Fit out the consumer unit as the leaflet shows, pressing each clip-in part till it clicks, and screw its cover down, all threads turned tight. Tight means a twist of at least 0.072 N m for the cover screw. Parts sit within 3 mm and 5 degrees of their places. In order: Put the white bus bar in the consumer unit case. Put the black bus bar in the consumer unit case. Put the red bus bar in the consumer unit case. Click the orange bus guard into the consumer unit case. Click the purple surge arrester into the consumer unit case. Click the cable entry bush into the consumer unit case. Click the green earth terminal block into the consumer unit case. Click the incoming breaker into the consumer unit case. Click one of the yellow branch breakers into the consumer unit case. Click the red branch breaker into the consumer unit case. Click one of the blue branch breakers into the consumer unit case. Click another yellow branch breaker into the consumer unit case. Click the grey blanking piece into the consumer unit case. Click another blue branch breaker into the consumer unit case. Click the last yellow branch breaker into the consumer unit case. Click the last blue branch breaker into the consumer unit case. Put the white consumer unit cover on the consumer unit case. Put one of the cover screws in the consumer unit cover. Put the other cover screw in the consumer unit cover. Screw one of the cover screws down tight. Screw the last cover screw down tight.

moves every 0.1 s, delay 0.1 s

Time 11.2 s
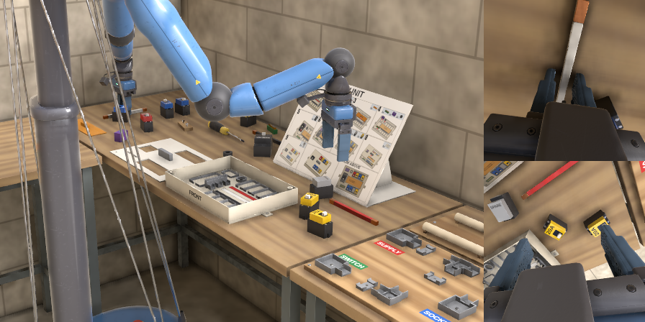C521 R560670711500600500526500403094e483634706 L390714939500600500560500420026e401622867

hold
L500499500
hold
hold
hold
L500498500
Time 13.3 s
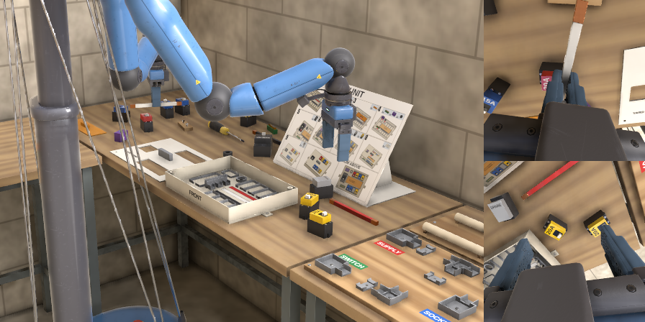C521 R560670711500600500526500403094e483634706 L429692889500600501520501402009e411646811

L539501448499514500500
L539501448499514500500
L539501448499513499500
L539501448499513499500
L536501446499513499500
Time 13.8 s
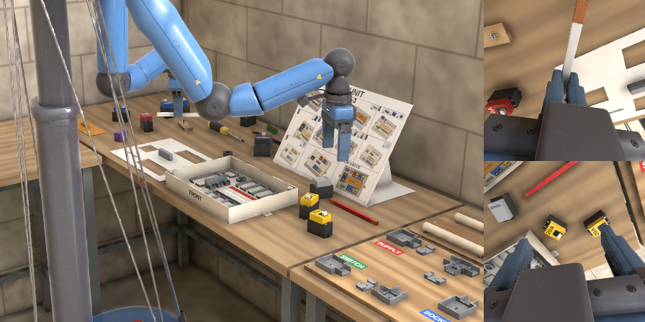C521 R560670711500600500526500403094e483634706 L451692860500600500494500400009e403645797

L533501444499513499500
L529500442500514499500
L526500440500514500500
L523501439499513500500
L522501439498513500500
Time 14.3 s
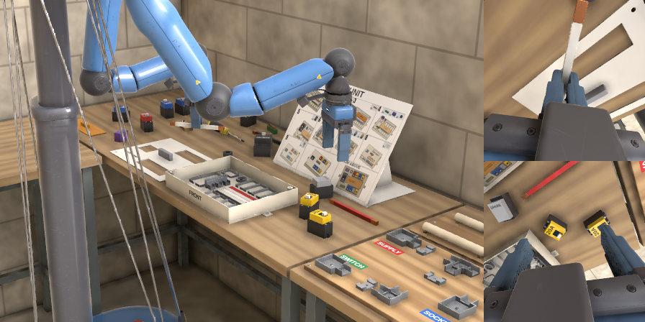C521 R560670711500600500526500403094e483634706 L466692828499600501469501405009e392644800

L522501439499513499500
L522501439499513499500
L522501438499514500500
L522501438499514500500
L522500438499513500500
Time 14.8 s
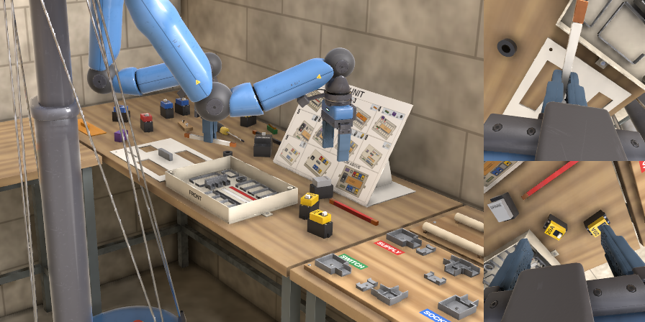C521 R560670711500600500526500403094e483634706 L478693795500600501446501416009e400645808

L522500438499513500500
L522500438499513500500
L522500438499513500500
L522501438499513500500
L521503439499513500500
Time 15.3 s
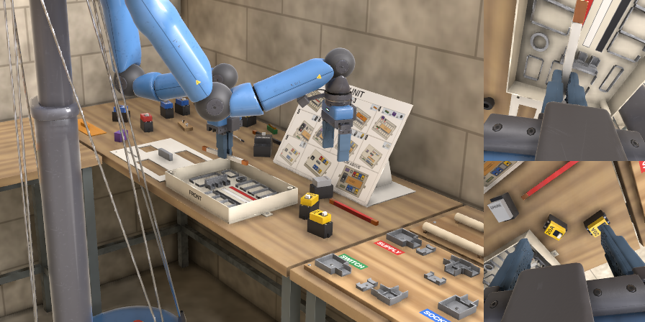C521 R560670711500600500526500403094e483634706 L490693761500600501427500432009e422645800

L517510450499510500500
L513518463499507500500
L508523479
L503524492
L500517498
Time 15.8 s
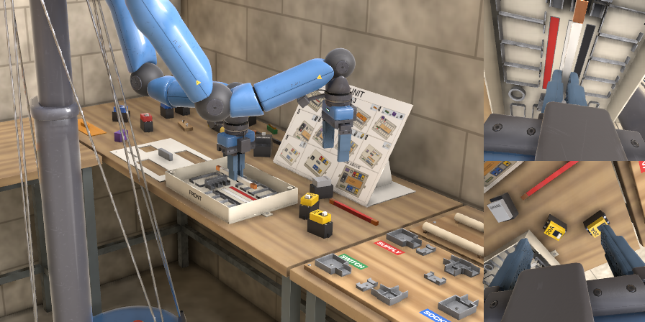C521 R560670711500600500526500403094e483634706 L496703744500600500420500440009e432642791

hold
L500501500
hold
hold
L500503500
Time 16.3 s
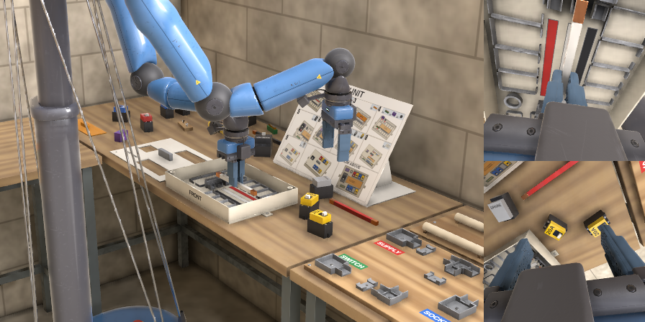C521 R560670711500600500526500403094e483634706 L496705744500600500420500440009e432642791

L500507501
L500509501
L500508500
L500506499
L500505500
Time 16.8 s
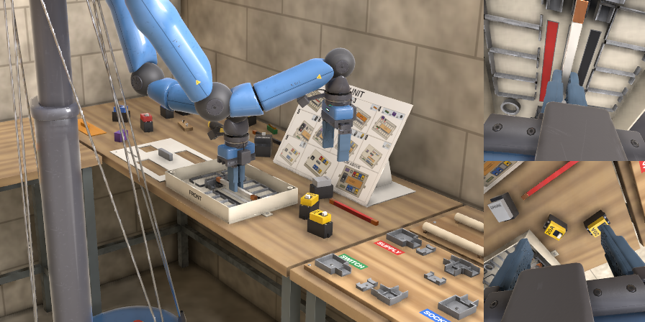C521 R560670711500600500526500403094e483634706 L496709744500600500420500440009e432642791

L500504500
L500504500
L500505501501500500500
L500505501
L500502500
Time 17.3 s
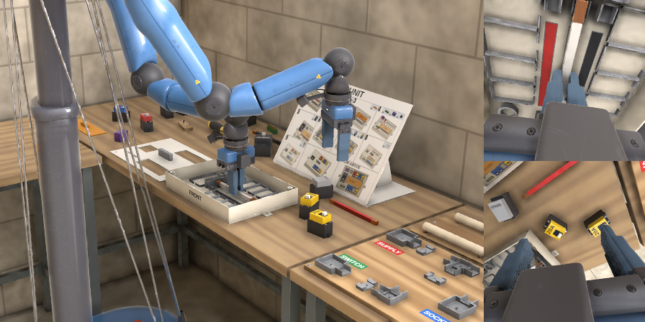C521 R560669711500600500526500403094e483634706 L496711744500600500420500440009e432642790

hold
L500502500
hold
L500502500500500500511
hold
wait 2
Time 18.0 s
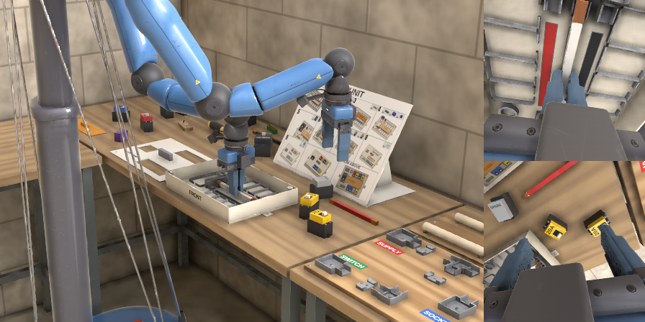C521 R560670711500600500526500403094e483634706 L496711744500600500420500440009e432642791

hold
hold
hold
L499489500
L500474501
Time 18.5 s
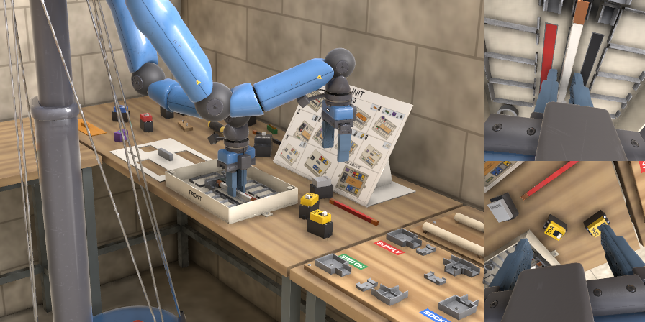C521 R560670711500600500526500403094e483634706 L496711744500600500420500440020e432642791

L502465514
L505463533
L507472548
L509484558
L509493562
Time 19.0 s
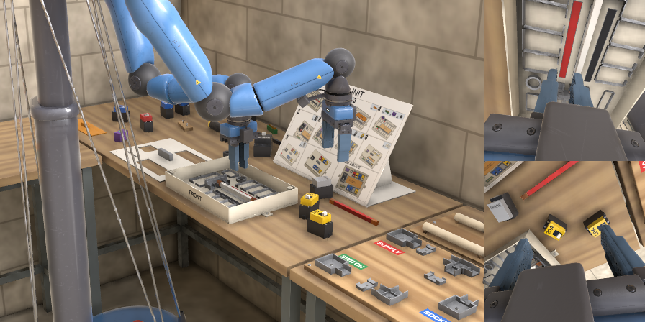C521 R560670711500600500526500403094e483634706 L499694760500600499420500440020e428644798

L509498563
L510501563
L510501563
L510500564
L509500564
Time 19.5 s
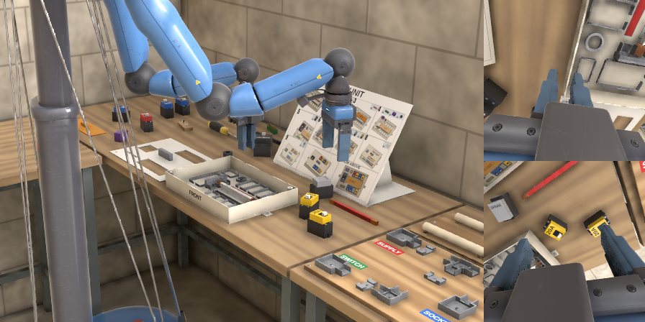C521 R560670711500600500526500403094e483634706 L504693795500600499420499440020e426645805

L509501563
L510500564
L510500564
L510500563
L510500563
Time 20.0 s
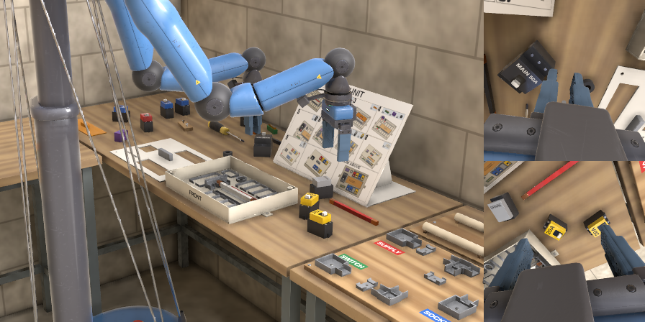C521 R560670711500600500526500403094e483634706 L509693829500600499420499440020e433643813

L510500564
L510502564
L510504563
L509511560
L509521554
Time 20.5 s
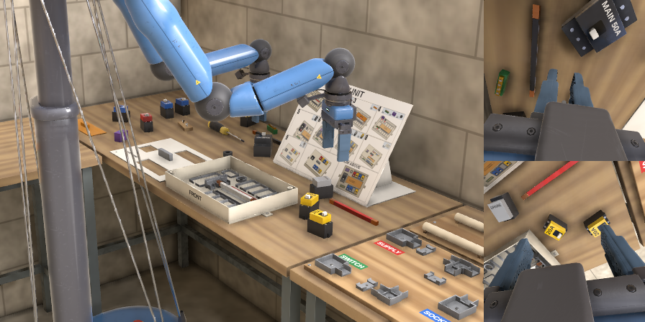C521 R560670711500600500526500403094e483634706 L515695864500600499420500440020e446636827

L506525536
L502525516
L500518504
hold
hold
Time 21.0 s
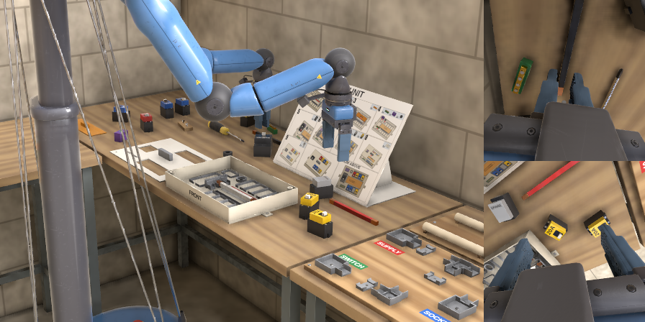C521 R560670711500600500526500403094e483634706 L517706877500600500420500440020e451631834

hold
L504505495
L508510489
L511512486
L511512485
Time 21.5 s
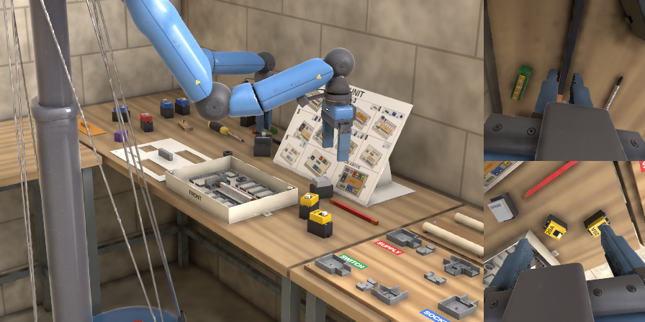C521 R560670711500600500526500403094e483634706 L519709874500600500420500440020e454630833

L509511487
L506509490
L504505495
L501501499
hold
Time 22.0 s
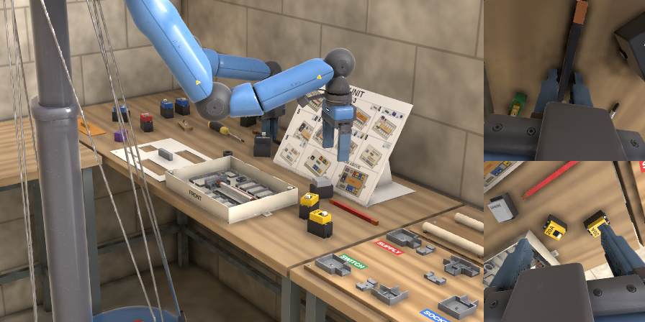C521 R560670711500600500526500403094e483634706 L523714868500600500420500440020e457629832

hold
hold
L500499500500500500480
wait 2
L500500500
hold
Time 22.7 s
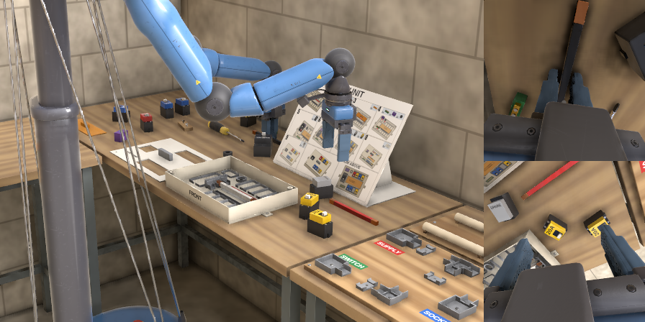C521 R560670711500600500526500403094e483634706 L523714868500600500420500440010e457629832

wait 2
L500499500
L500496500
L500487500
L499476500
L499463500
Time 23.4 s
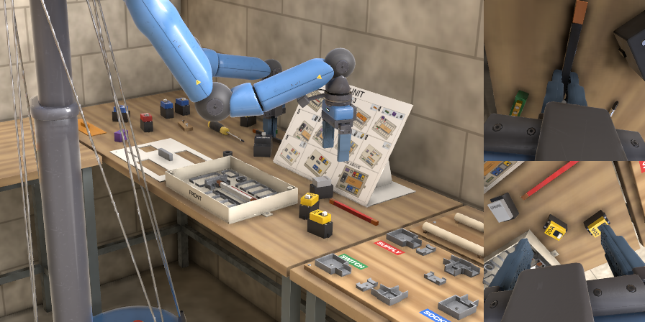C521 R560670711500600500526500403094e483634706 L523710869500600500420500440009e455630831

L499456500
L500463500
L500475500
L500487500
hold
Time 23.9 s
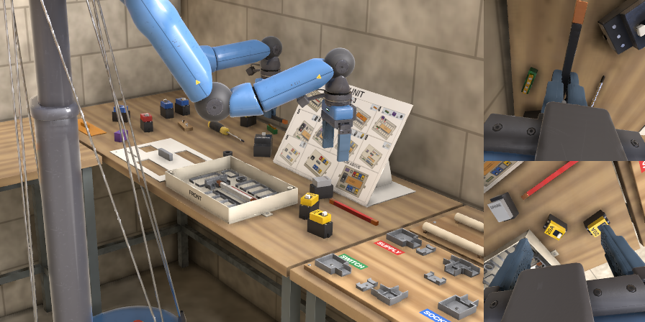C521 R560670711500600500526500403094e483634706 L523692868500600500420500440009e453632830

hold
hold
B500499501
B499492509
B497480522
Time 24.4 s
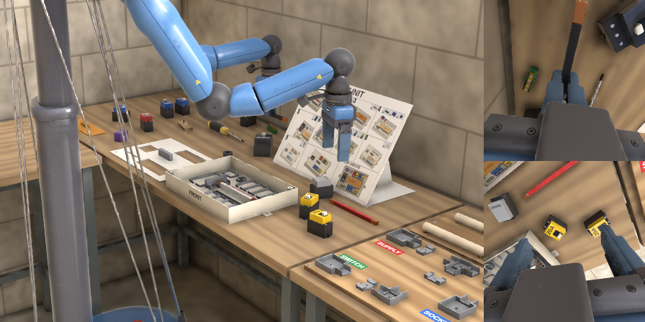C521 R560670711500600500526500404094e484634705 L523692869500600500420500440009e452632829

B495468536
B494460544
B494458546
B495463541
B497473531
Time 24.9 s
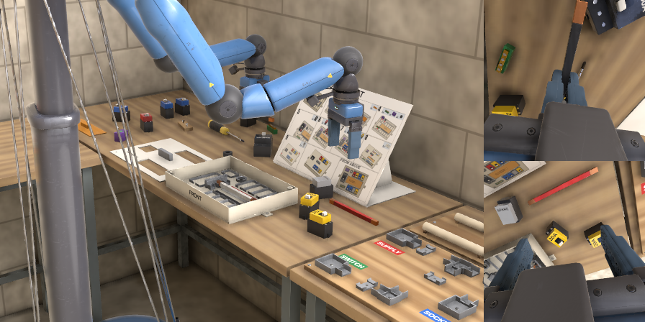C521 R567670715500600500540500409094e493634698 L506692865500600500430500429009e442632815

B499486517
hold
hold
hold
hold
